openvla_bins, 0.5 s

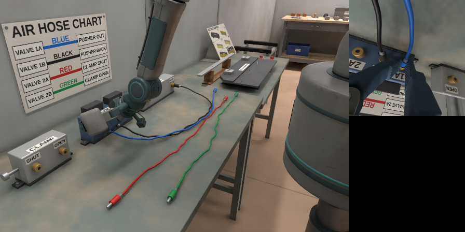R -240 46 903, -63 51 59, -44 39 -81, 14. Base. Camera 1346, 0 -90 -44

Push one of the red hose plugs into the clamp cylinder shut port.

132 123 123 128 128 128 67 128 128 128
